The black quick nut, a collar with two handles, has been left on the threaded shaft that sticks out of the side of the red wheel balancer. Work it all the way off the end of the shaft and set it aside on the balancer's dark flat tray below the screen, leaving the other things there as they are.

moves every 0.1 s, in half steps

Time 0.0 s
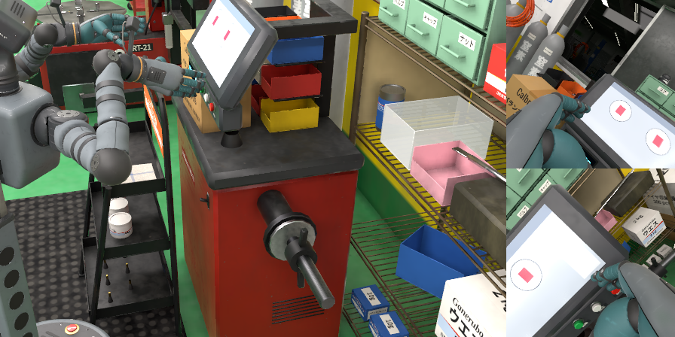C531 R458649621525529593591527467096t515488623i521606624m504606625r487607622l472604602e430668532 L419641666594518472468520407096t515512623i521394624m504394625r487393622l472396602e331679696

R496500499 L496502499
hold
Ri501500500r500489501l500498501
Ri502500500m501500500r500458494l502476507
Rm502500500r502436467l506446496
Rm502500500r503449447l507439468
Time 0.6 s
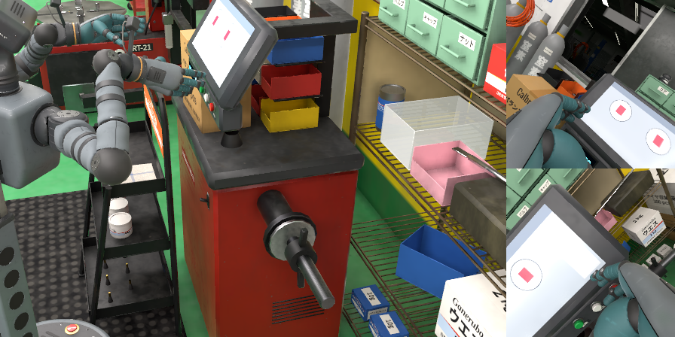C531 R458649621525529593591527467096t515488623i523605624m505606625r488563614l474578609e430668532 L419641666594518472468520407096t515512623i521394624m504394625r487393622l472396602e331679696

Ri501500500r502476456l504462454
Rl502488463
Rl500500483
Rr500501495l501500494
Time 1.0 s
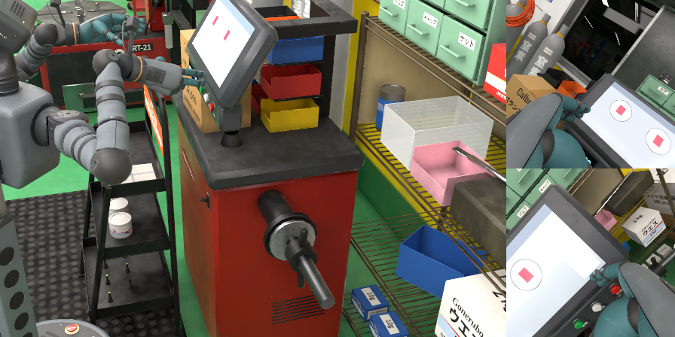C531 R458649621525529593591527467096t515488623i524605624m506606625r490539570l479539562e430668532 L419641666594518472468520407096t515512623i521394624m504394625r487393622l472396602e331679696

Rr500500498
Rr500500498e504502503 L498508498e502506500
R498500498r500500499e507506507 L498516498e502514500
Re509508509 L496522499e500520500
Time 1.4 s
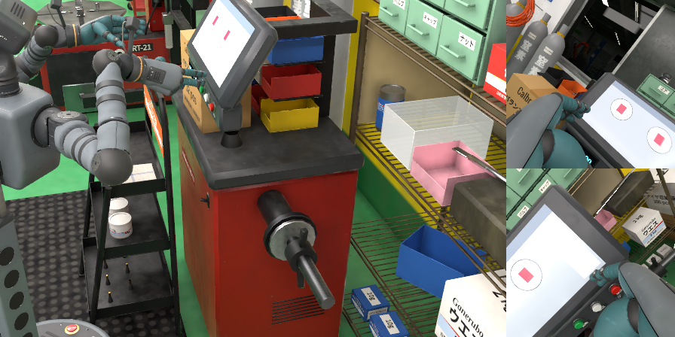C531 R458649621525529593591527467096t515488623i524605624m506606625r490540567l479539559e430669532 L420643666594518472468520407096t515512623i521394624m504394625r487393622l472396602e332680696

Re509510511 L496526499e500526500
Re509510511 L496530499e502530500
Re505510511 L496534499e502534500
R496498499e499508508 L496538499e500538500
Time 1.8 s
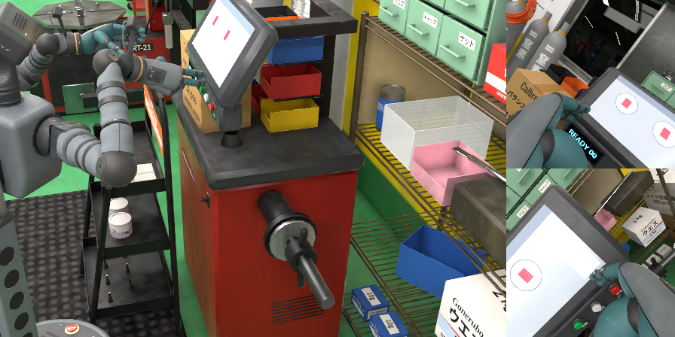C531 R458649621525529592591527467096t515488623i524605624m506606625r490540567l479539559e432671535 L419649666594518472468520407096t515512623i521394624m504394625r487393622l472396602e332687696

Re495508507 L496542499e500540500
Re491508505 L498540500e500538500
Re490508503 L498540498e502538500
Re488508502 L496538497e502538500
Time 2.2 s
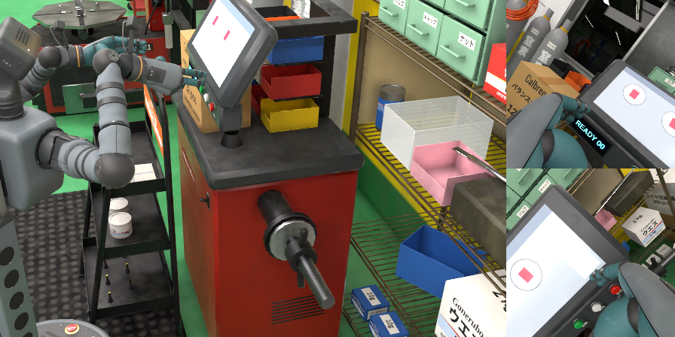C531 R458649621525529592591527467096t515488623i524605624m506606625r490540567l479539559e430673536 L420658666594518472468520407096t515512623i521394624m504394625r487393622l472396602e332696696

Re488508502 L496536497e500536500
R496502499e490508503 L496532499e500530500
Re492508503 L498526500e500524500
R498504498e494506503 L498522500e500520500
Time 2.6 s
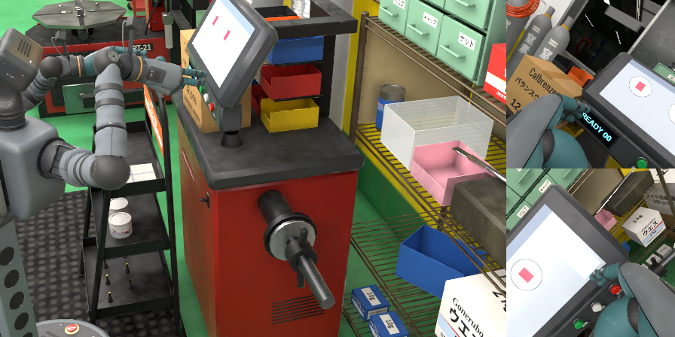C531 R458649621525529592591527467096t515488623i524605624m506606625r490540567l479539559e427674537 L419665666594518472468520407096t515512623i521394624m504394625r487393622l472396602e332703696

Re496504501 L496516499
L496508497
hold
hold
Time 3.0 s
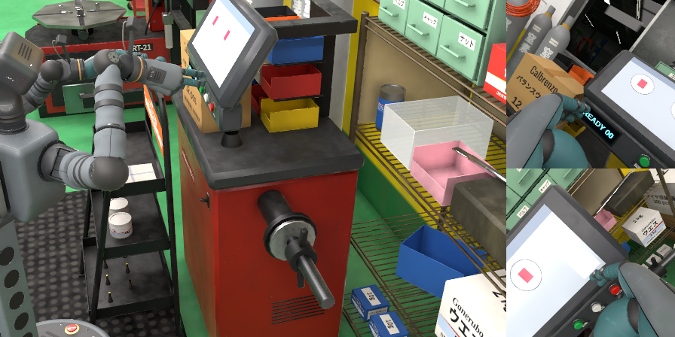C531 R458649621525529593591527467096t515488623i524605624m506606625r490540567l479539559e427675537 L419667666594518472468520407096t515512623i521394624m504394625r487393622l472396602e332705696

R500500486492500499500t500501500i500497501m500499500
R502500468482502500500t500506501i500490501m500493500
R506502452472502500500t500512501i500486501m500488500
R509504447466502499500t500514501i500488500m500488500
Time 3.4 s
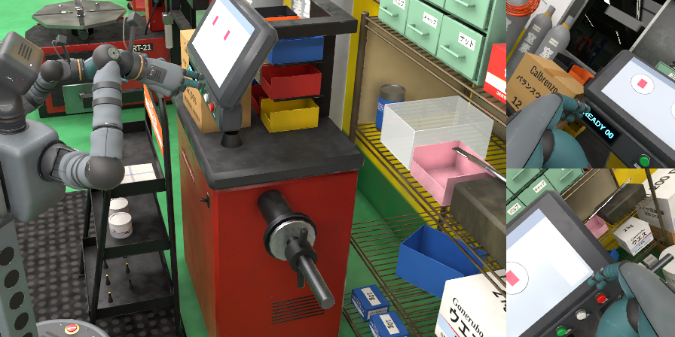C531 R459650615525540588590522464089t515494624i524595626m506600625r490540567l479539559e425674536 L419667666594518472468520407096t515512623i521394624m504394625r487393622l472396602e332705696

R509510447464502499500t500512500i500490500m500488500
R511516449464504499500t500512500i500489500m500488500
R511524451462504499500t500513500i500489500m500488500
R510530455462504499500t500513500i500489500m500488500
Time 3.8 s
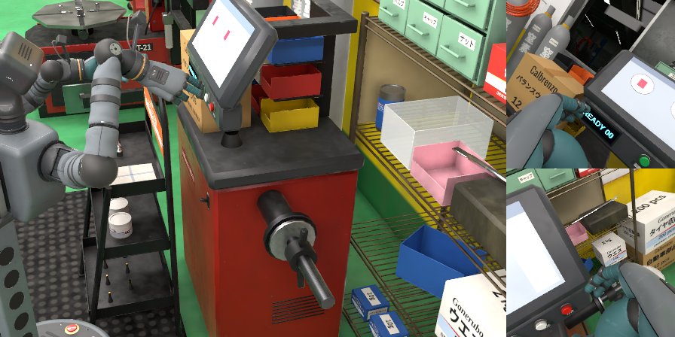C531 R463655602527566570590509457054t515512624i524580626m506583625r490540567l479539559e422672535 L419667666594518472468520407096t515512623i521394624m504394625r487393622l472396602e332705696

R510536457464504499500i500495500m500493500
R509542461464502497500t500503500i500496500m500495500
R510548467462502497500t500502500m500496500e481504489
R512554471462502497500t500505499i500495499m500496499r500500499e475500489
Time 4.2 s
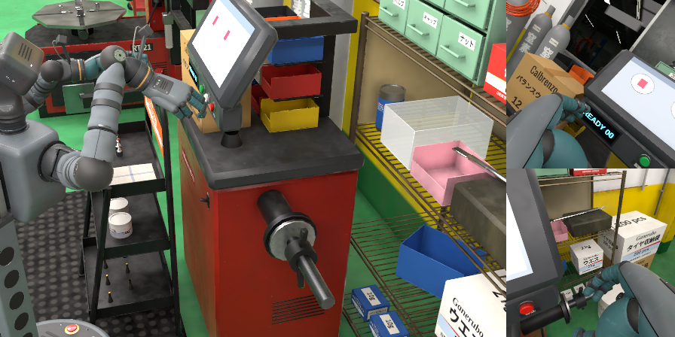C531 R466665593529582549589496454042t515518624i524575626m506575625r490540567l479539559e419673533 L420667666594518472468520407096t515512623i521394624m504394625r487393622l472396602e332705696

R512560473462502497500t500501500i500499500m500498500
R513566476462502497500
R517572482462500497500
R518578486462498497500
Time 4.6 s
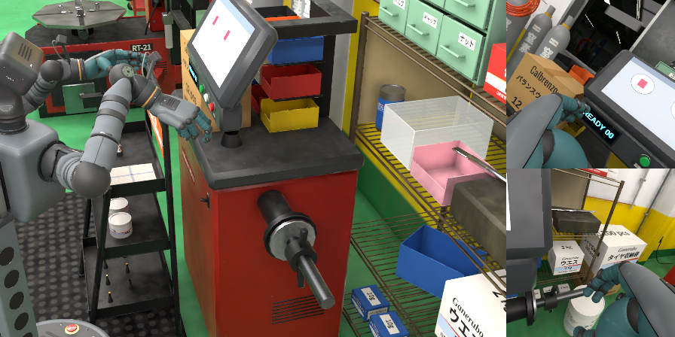C531 R470680587531592523588481457040t515519624i524574626m506574625r490540566l479539559e418676531 L419667666594518472468520407096t515512623i521394624m504394625r487393622l472396602e332705696

R521584491464498497500
R523586493464498497500
R527590497462496497500
R532592500462496499500
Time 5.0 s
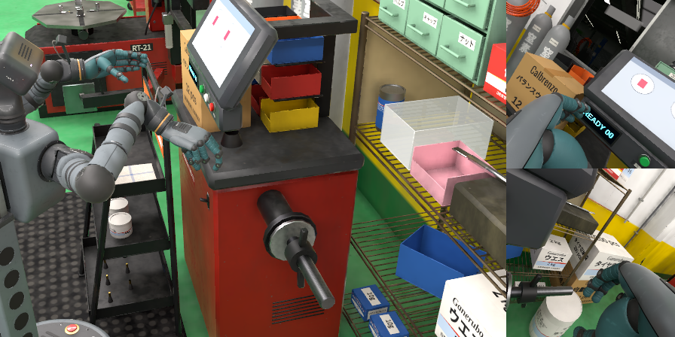C531 R475697585532595501589470465040t515519624i524574626m506574625r490540566l479539559e420679531 L419667666594518472468520407096t515512623i521394624m504394625r487393622l472396602e332705696

R538596505464494499500
R543596508464492499500
R551592513464490501500
R556588516465488503500
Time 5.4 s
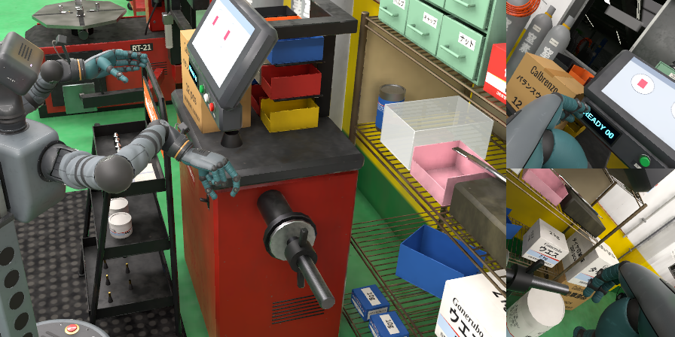C531 R487720587532591473591463483040t515519624i524574626m506574625r490540566l479539559e429676537 L419667666594518472468520407096t515512623i521394624m504394625r487393622l472396602e332705696

R564584517467488506500
R572578518467486506500e568536549
R580568521467484508500
R586558520468484510500
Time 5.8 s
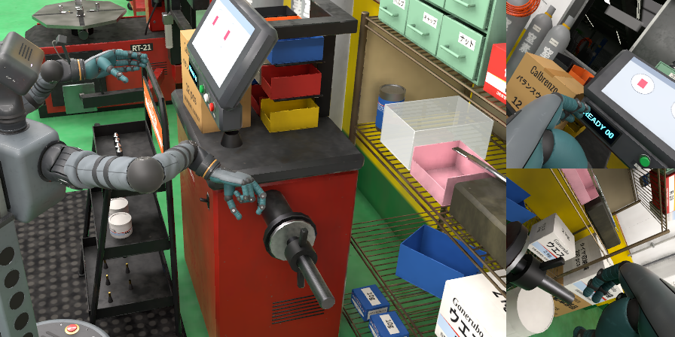C531 R503736590530584454594467503040t515519624i524574626m506574625r490540566l479539559e443683548 L420667666594519472468520407096t515512623i521394624m504394625r487393622l472396602e332705696

R592546520470484512500
R596534519472482514500
R603522518474482517500
R603512514474484517500
